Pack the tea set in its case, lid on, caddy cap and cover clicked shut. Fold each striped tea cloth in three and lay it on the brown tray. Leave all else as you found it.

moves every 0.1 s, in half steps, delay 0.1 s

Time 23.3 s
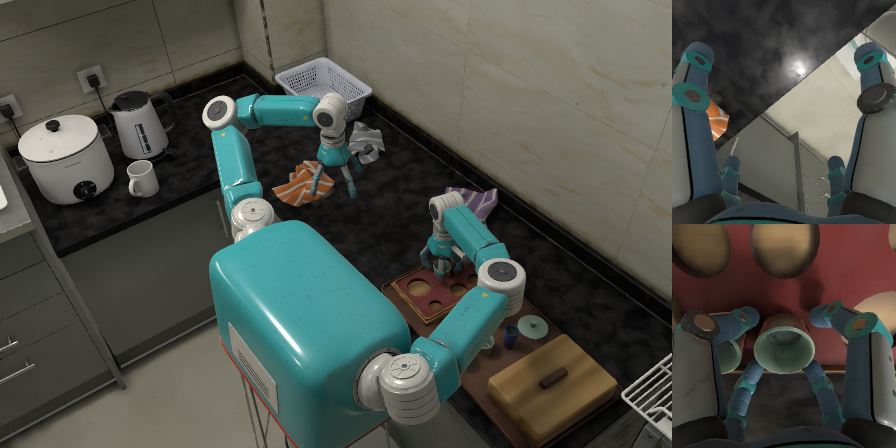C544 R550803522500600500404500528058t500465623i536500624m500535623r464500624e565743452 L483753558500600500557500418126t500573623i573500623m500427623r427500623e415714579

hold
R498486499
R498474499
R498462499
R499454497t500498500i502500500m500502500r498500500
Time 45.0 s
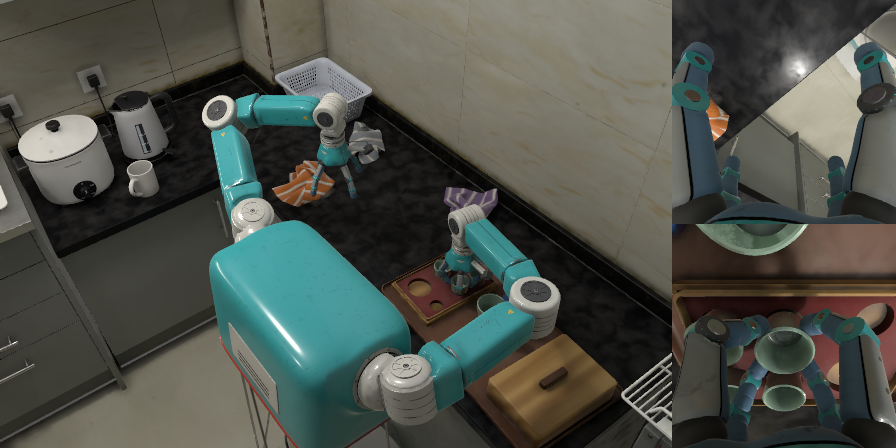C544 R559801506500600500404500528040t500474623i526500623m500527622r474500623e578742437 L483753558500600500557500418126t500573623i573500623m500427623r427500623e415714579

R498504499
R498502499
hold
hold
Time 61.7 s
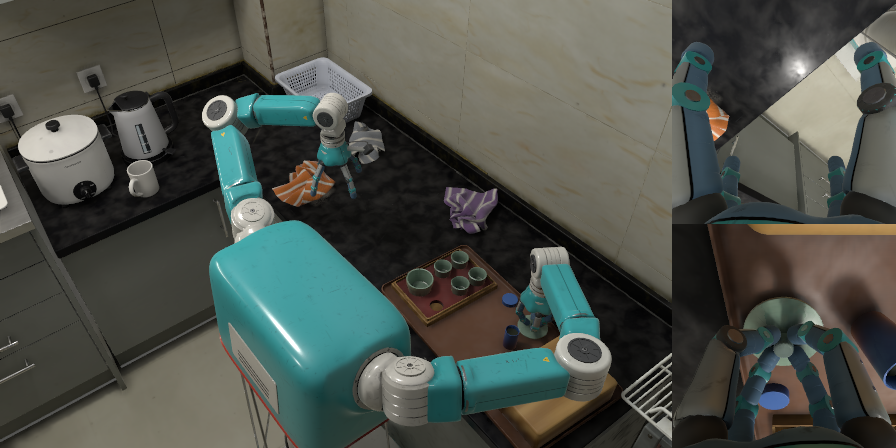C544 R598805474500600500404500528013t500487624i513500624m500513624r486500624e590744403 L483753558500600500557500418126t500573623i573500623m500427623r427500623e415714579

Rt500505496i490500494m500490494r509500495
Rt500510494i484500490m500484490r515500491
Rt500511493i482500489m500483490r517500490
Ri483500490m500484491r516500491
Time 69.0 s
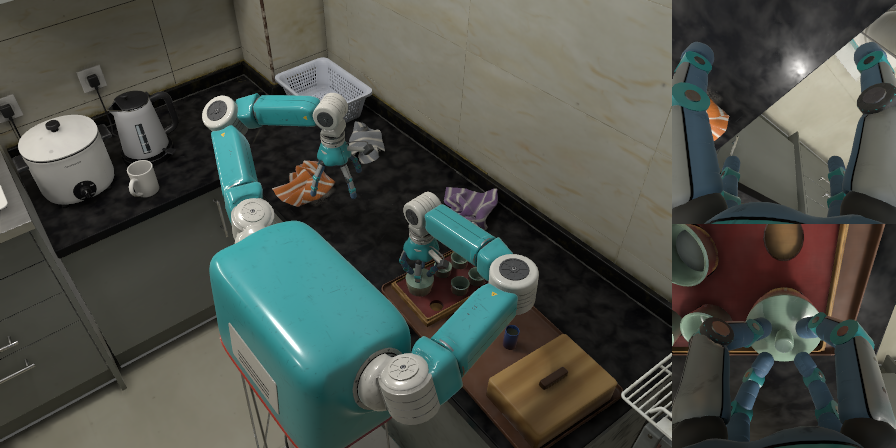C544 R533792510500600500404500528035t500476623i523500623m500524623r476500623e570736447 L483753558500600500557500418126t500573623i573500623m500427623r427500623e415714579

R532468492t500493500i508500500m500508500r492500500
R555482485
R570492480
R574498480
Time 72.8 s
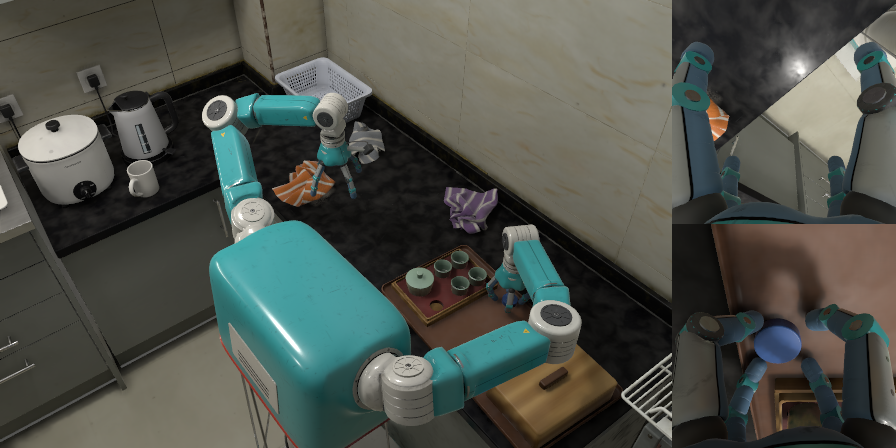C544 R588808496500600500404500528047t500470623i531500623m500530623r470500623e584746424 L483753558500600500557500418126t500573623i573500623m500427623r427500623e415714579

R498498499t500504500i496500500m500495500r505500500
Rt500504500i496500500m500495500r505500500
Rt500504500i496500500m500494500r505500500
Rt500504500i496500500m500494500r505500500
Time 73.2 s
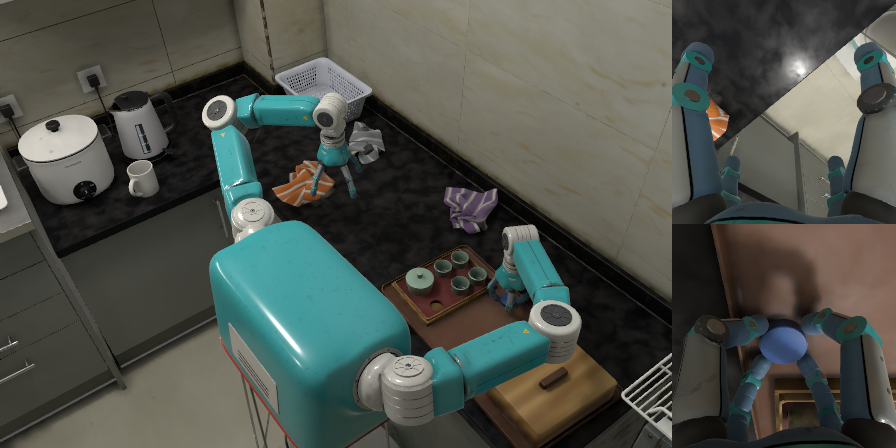C544 R588809496500600500404500528038t500474623i527500623m500525623r475500623e584746424 L483753558500600500557500418126t500573623i573500623m500427623r427500623e415714579

Rt500499500i496500500m500499499r500500499
Rt500509497i488500496m500486494r513500495
Rt500518491i476500487m500474485r526500486
Rt500522488i472500483m500470482r531500482
Rt500517492i477500488m500475487r525500487
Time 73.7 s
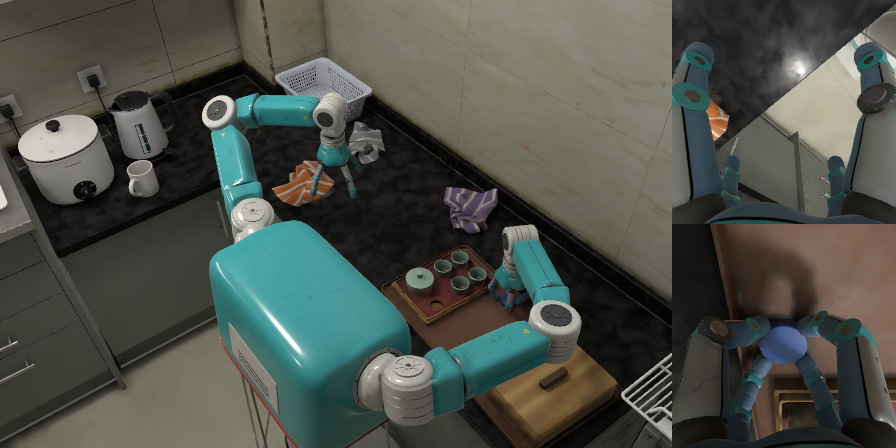C544 R588809496500600500404500528034t500476623i524500623m500523623r477500623e584746424 L483753558500600500557500418126t500573623i573500623m500427623r427500623e415714579

hold
hold
R498488499
R498476499
R501464498
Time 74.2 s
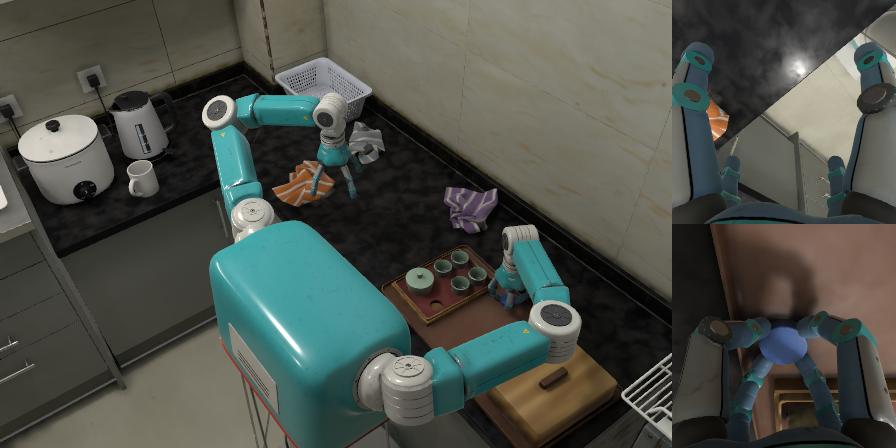C544 R588808496500600500404500528033t500477623i523500622m500522623r477500623e584746424 L483753558500600500557500418126t500573623i573500623m500427623r427500623e415714579

R499456497
R497448497
R497444492
R495452476
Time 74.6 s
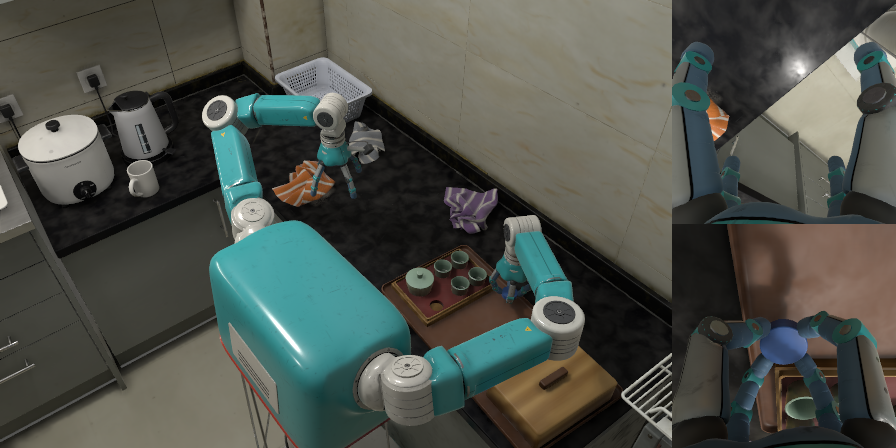C544 R588799495500600500404500528033t500477623i523500622m500522623r477500623e585741423 L483753558500600500557500418126t500573623i573500623m500427623r427500623e415714579

R492466459
R491480446e516482453
R489486441
R488486438
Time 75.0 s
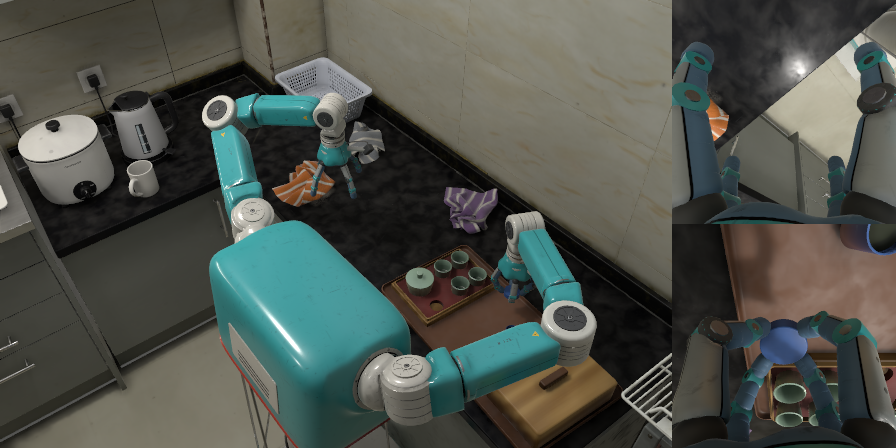C544 R587792487500600500404500528033t500477623i523500622m500522623r477500623e588737415 L483753558500600500557500418126t500573623i573500623m500427623r427500623e415714579

R487488435
R487488440
R488488447
R490490452
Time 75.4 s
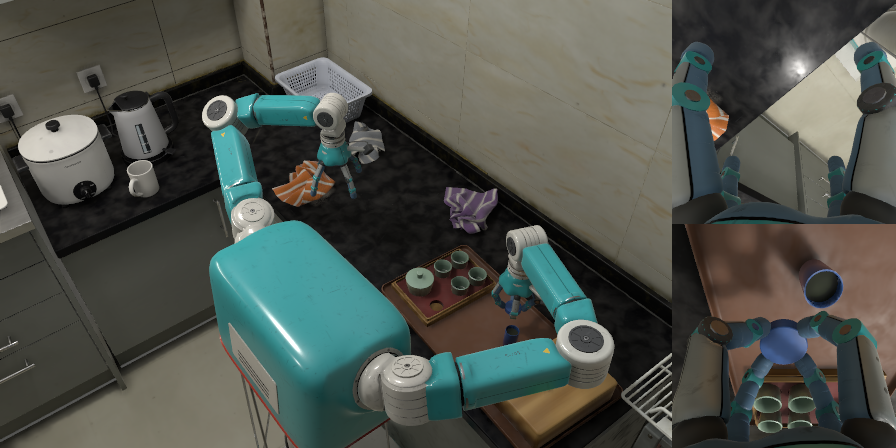C544 R584790474500600501404500528033t500477623i523500622m500522623r477500623e590735402 L483753558500600500557500418126t500573623i573500623m500427623r427500623e415714579

R492492457
R493498466
R495504476
R497510488t500517492m499476488
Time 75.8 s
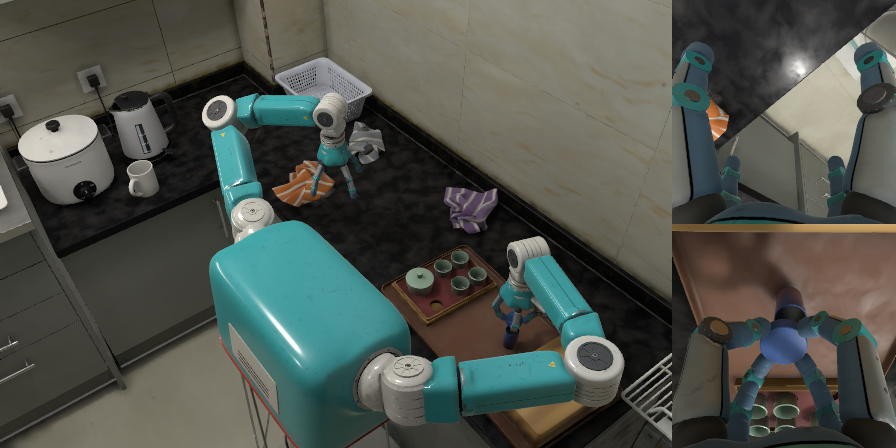C544 R582789465500600500404500528033t500477623i523500622m500522623r477500623e591734393 L483753558500600500557500418126t500573623i573500623m500427623r427500623e415714579

R498516495
R498514499
R500510500
hold
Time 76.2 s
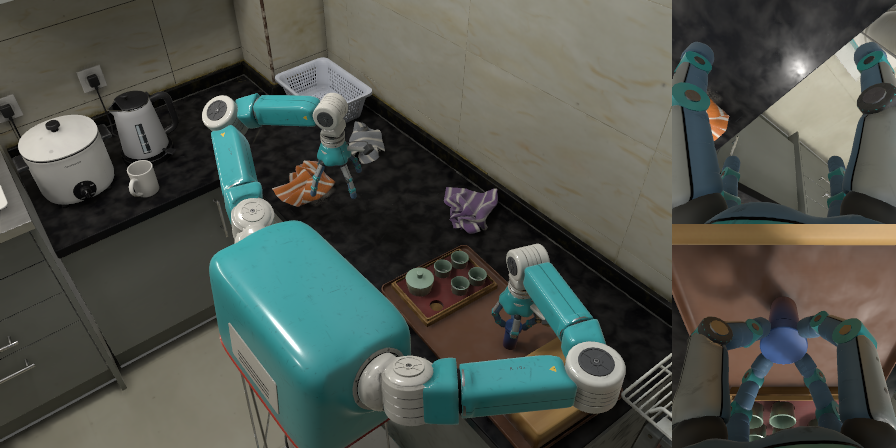C544 R582792463500600500404500528033t500477623i523500622m500522623r477500623e591735392 L483753558500600500557500418126t500573623i573500623m500427623r427500623e415714579

hold
hold
R498498499i478499489m499476488r525499487
R496502498i478499489m499476488r525499487
R496504498i478499489m499476488r525499487
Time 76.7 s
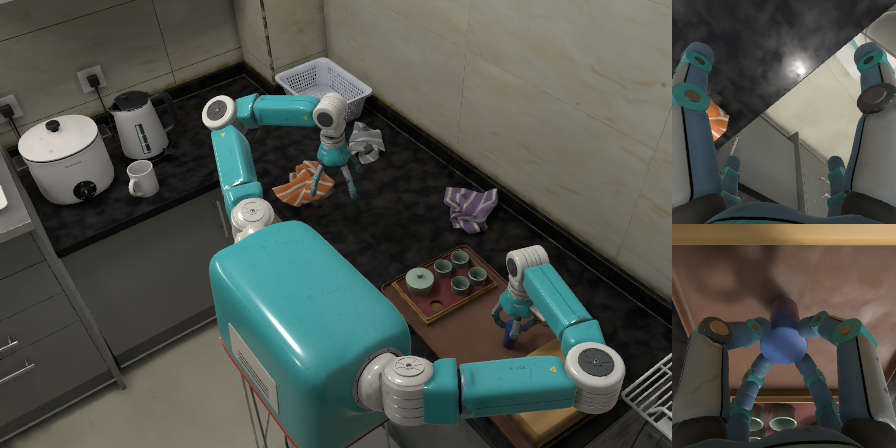C544 R582793463500600500404500528033t500477623i523500622m500522623r477500623e591736392 L483753558500600500557500418126t500573623i573500623m500427623r427500623e415714579

R498504499i478499489m499476488r525499487
R498504499i478499489m499476488r525499487
R498504499i478499489m498476488r525499487
R498504499i478499489m498476488r525499487
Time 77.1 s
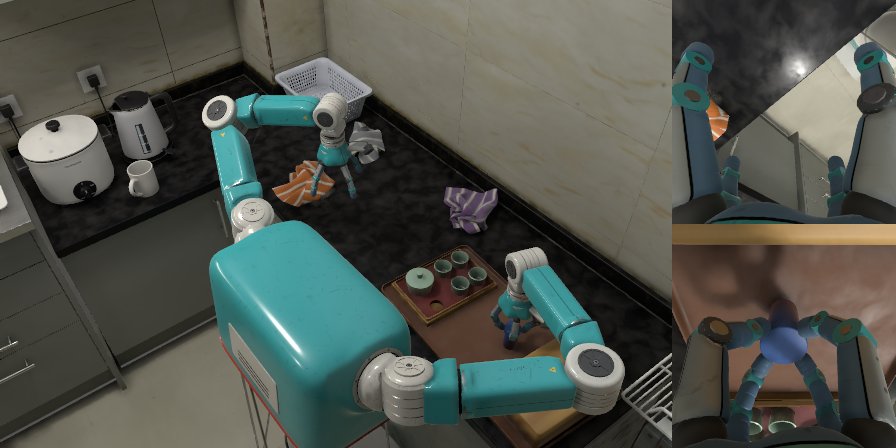C544 R582795463500600500404500528033t500477623i523500622m500522623r477500623e591736392 L483753558500600500557500418126t500573623i573500623m500427623r427500623e415714579

R500504500i478499489m498476488r525499487
R500502500i478499489m498476488r525499487
R498502499i478499489m498476488r525499487
R498504499i478499489m498476488r525499487
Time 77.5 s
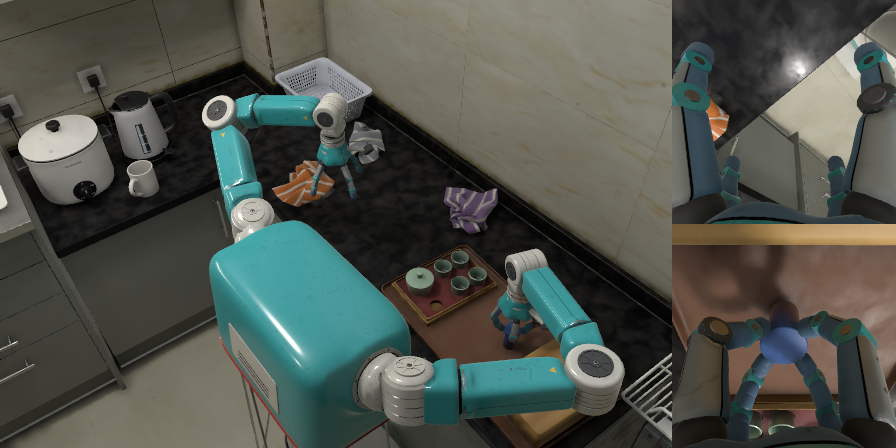C544 R582796463500600500404500528033t500477623i523500622m500522623r477500623e591737392 L483753558500600500557500418126t500573623i573500623m500427623r427500623e415714579

R498506499t500518491i476499488m498474487r526499486
R498508499t500520489i473499485m498471484r529499483
Rt500523488i470499483m498469482r532499481
R499508497t500523487i469499481m498467480r533499479
Ri469499481m498467480r533499480
Ri469499481m498467480r533499480
Ri469499481m498467480r533499480
Rt500526484i465499476m498463475r537499474
R498510499t500529481i462499472m499460470r540499470
R498512499t500530481i461499471m499459469r540499469
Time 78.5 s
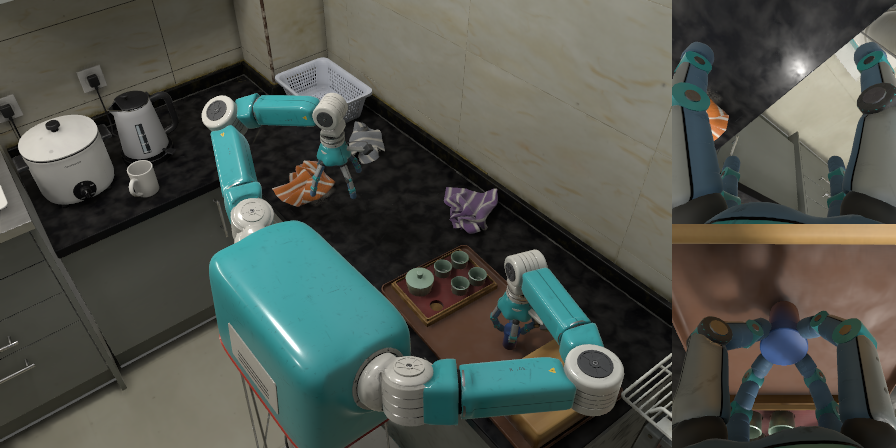C544 R582796463500600501404500528032t500477622i523500622m500522622r478500622e591737392 L483753557500600500557500418126t500573623i573500623m500427623r427500623e415714579

R499514497m499459469
R499514497m499459469
R499510497m498460470
R499512497m498460470
Rm498460470
Rm498460470
Rm498460470
Rm498460470
Rm498460470
R499508497m498460470
R499506497m498460470
R499502497t500529481m498460470
R499500497m498460470
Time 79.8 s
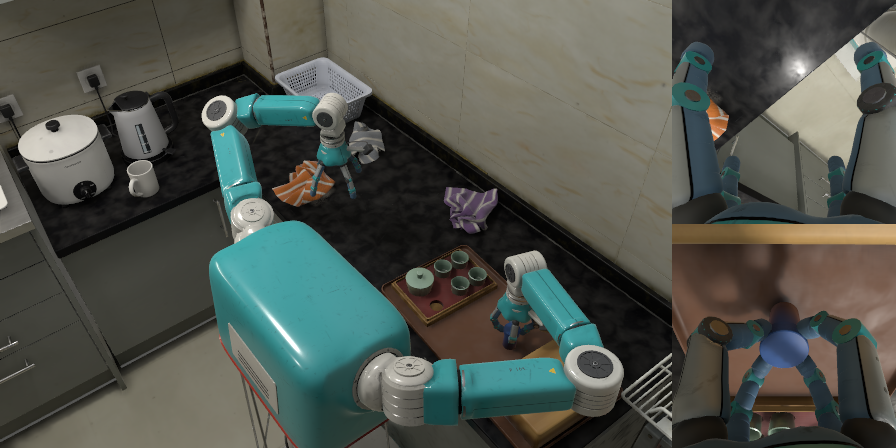C544 R582797463500600500404500528031t500478622i522500622m500522622r478500622e591738392 L483753558500600500557500418126t500573623i573500623m500427623r427500623e415714579

R501496498m498460470
R500494500m498460470
R498494499t500527483i463500474m498462473r537500473
R498492499t500522488i470499482m498469481r531499481
Ri471499483m498469482r530499482
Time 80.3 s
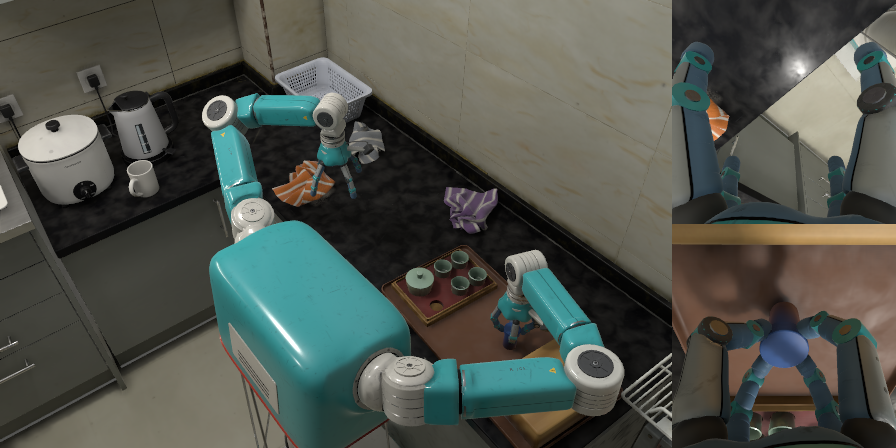C544 R582797463500600500404500528031t500478622i523500622m500522622r478500622e591738392 L483753558500600500557500418126t500573623i573500623m500427623r427500623e415714579

R500494500m498469482
Rm498469482
R498496499m498469482
Rm498469482
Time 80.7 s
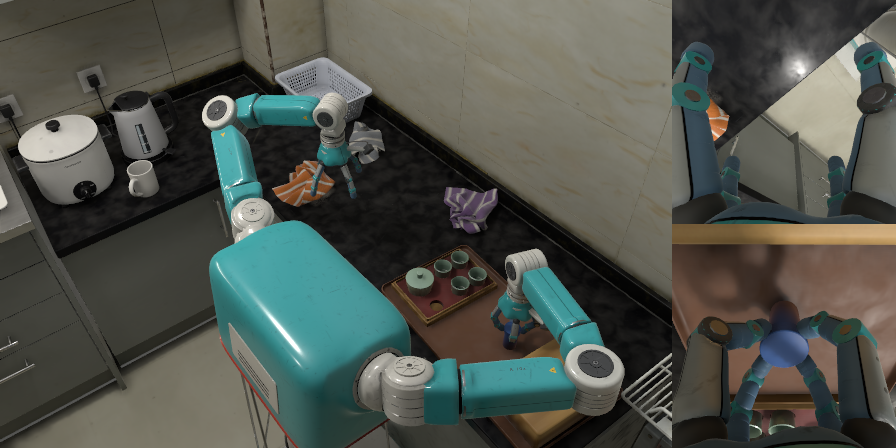C544 R582796463500600500404500528032t500478622i523500622m500522623r478500622e591737392 L483753558500600500557500418126t500573623i573500623m500427623r427500623e415714579

Rt500521489m498469482
Rm498469482
R501500498m498469482
R499502497m498469482
R498504499m498469482
Rm498469482e500494500
R498500499m498469482
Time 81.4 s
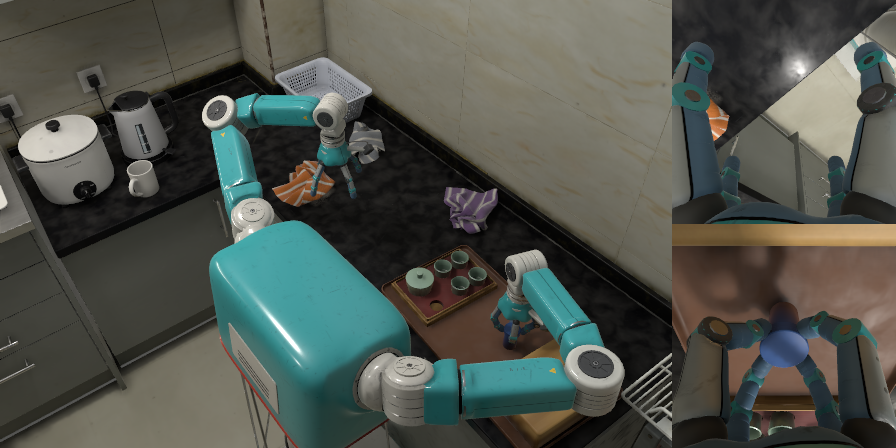C544 R582797463500600500404500528032t500478622i523500622m500522623r478500622e591738392 L483753558500600500557500418126t500573623i573500623m500427623r427500623e415714579

Rm498469482
Rm498469482
Rm498469481
Rt500517492i477500488m498475487r524500488
Rt500506498i491500497m499491497r509500497
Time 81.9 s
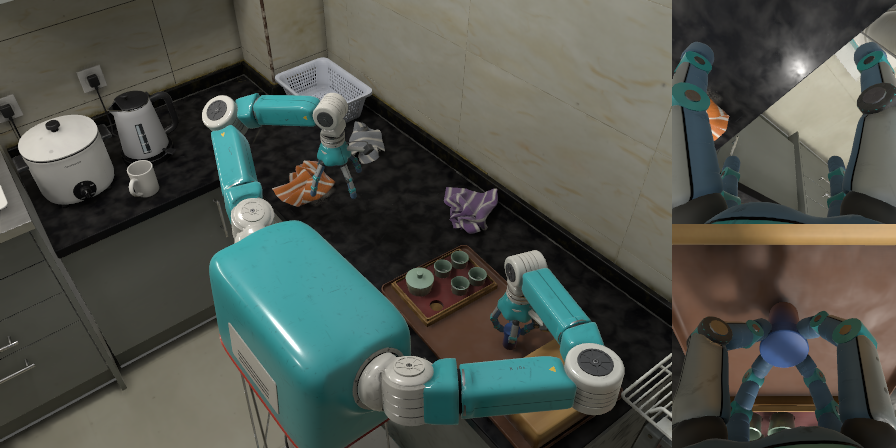C544 R582797463500600500404500528032t500477622i523500622m500522623r478500622e591737392 L483753558500600500557500418126t500573623i573500623m500427623r427500623e415714579

Rt500499500i501500500m500501500r499500500
Rt500498500i502500500m500502500r498500500
R500500500t500497500i502500500m500503500r497500500
Ri502500500
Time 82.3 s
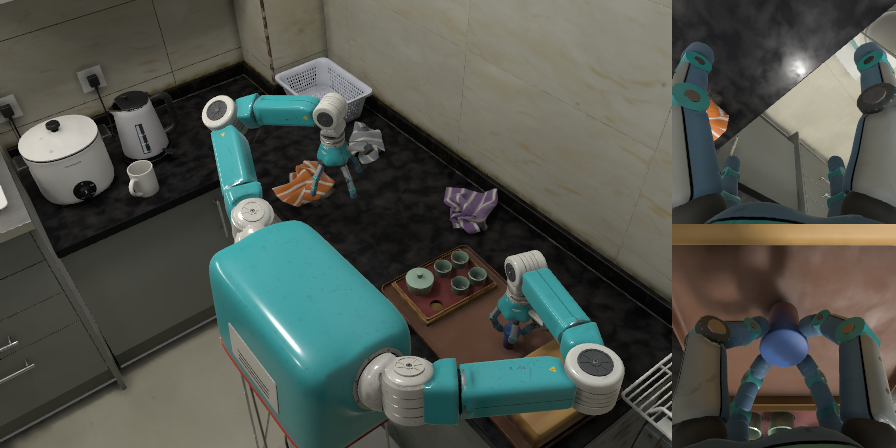C544 R582797463500600500404500528037t500475622i525500622m500525623r475500623e591737392 L483753558500600500557500418126t500573623i573500623m500427623r427500623e415714579

hold
Rm500503500r498500500
Rt500499500i502500500r498500500
Rt500498500r498500500
Rm500502500r498500500
Ri501500500m500501500
Rt500499501i501500501
R498496499
R498492499
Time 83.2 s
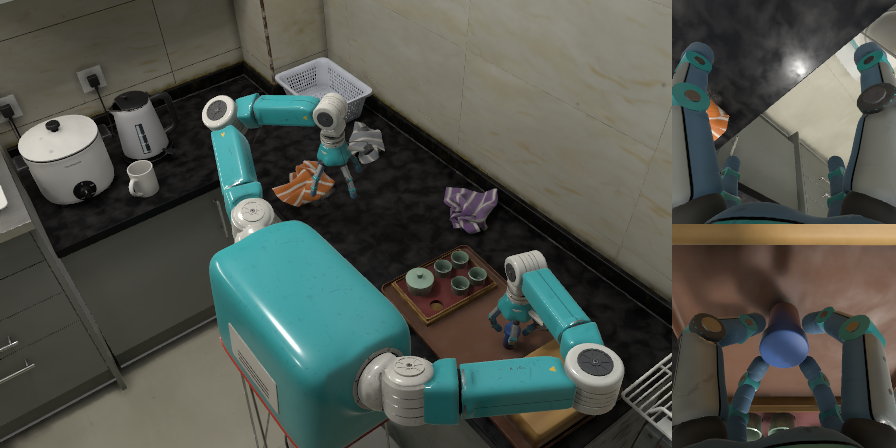C544 R582797463500600500404500528045t500471623i529500623m500529623r471500623e591737392 L483753558500600500557500418126t500573623i573500623m500427623r427500623e415714579

R498486499
R499482497
R499482497
R500484500
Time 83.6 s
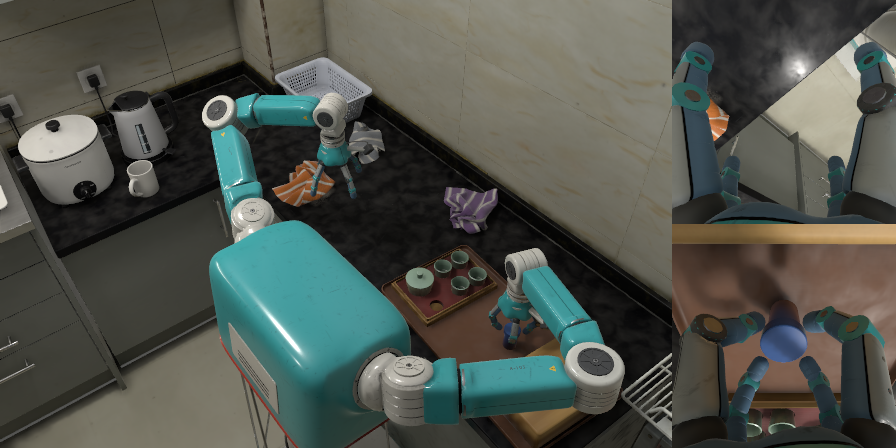C544 R582795463500600500404500528045t500471623i529500623m500529623r471500623e591736392 L483753558500600500557500418126t500573623i573500623m500427623r427500623e415714579

R500486500
R498490499
R498494499
hold
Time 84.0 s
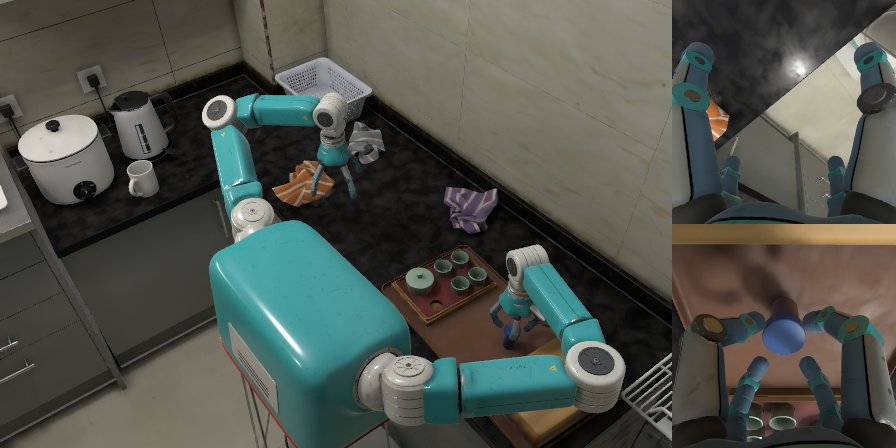C544 R582793463500600500404500528045t500471623i529500623m500529623r471500623e591735392 L483753558500600500557500418126t500573623i573500623m500427623r427500623e415714579

hold
Rt500506500i495500500m500495500r504500500
hold
Rt500506500i495500500r504500500
Rt500506500i494500500m500495500r504500500
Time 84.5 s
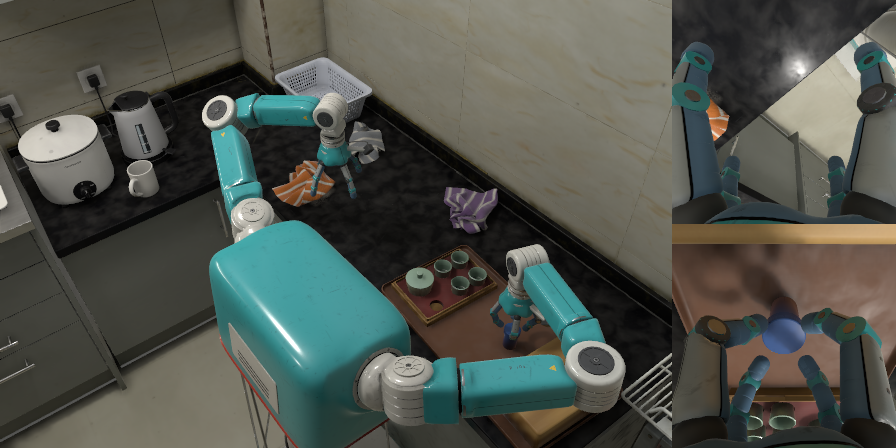C544 R582792463500600500404500528038t500475623i526500623m500526623r473500623e591735392 L483753558500600500557500418126t500573623i573500623m500427623r427500623e415714579

Rt500506500i495500500m500495500r504500500
Rt500506500i494500500m500495500r504500500
Rt500506500i494500500m500495500r504500500
Rt500506500i494500500m500495500r504500500
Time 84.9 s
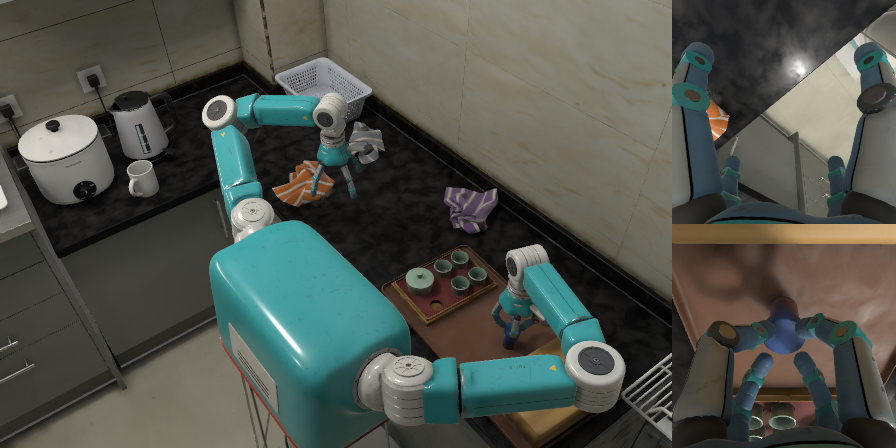C544 R582792463500600500404500528026t500482623i521500623m500521623r478500623e591735392 L483753558500600500557500418126t500573623i573500623m500427623r427500623e415714579

Rt500506500i494500500m500495500r504500500
Rt500506500i494500500m500495500r504500501
Rt500506500i494500500m500495500r504500501
Rt500506500i494500500m500495500r505500500
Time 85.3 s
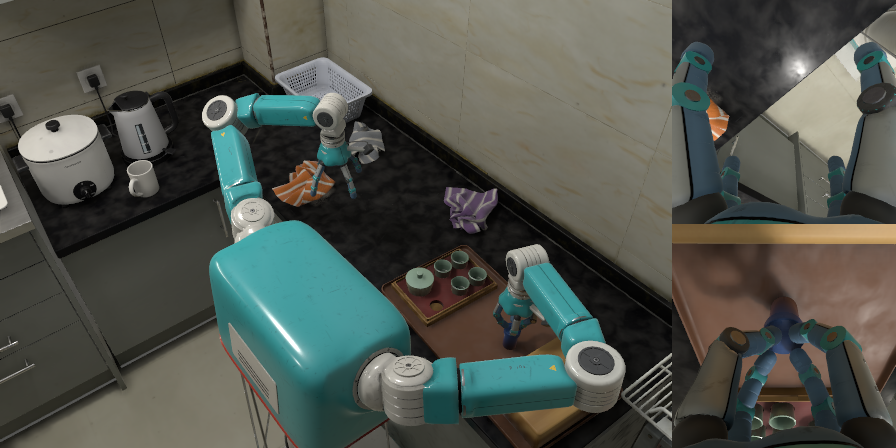C544 R582792463500600500404500528014t500489624i514500624m500516623r482500623e591735392 L483753558500600500557500418126t500573623i573500623m500427623r427500623e415714579

Rt500506500i494500500m500495500r506500500
Rt500505499i493500499m500494499r506500499
Ri493500499m500494500r506500500
Rm500495500r506500500
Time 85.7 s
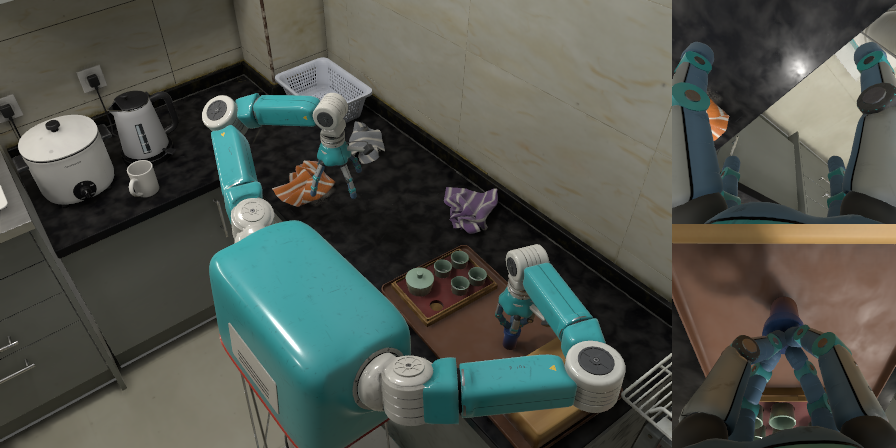C544 R582793463500600500404500528002t500495624i509500625m500510623r487500624e591735392 L483753558500600500557500418126t500573623i573500623m500427623r427500623e415714579

Rm500495500r506500500
Rm500495499r507500499
Rt500505498i491500496m500494497r506500497
Rt500506497i489500494m500492495r508500495
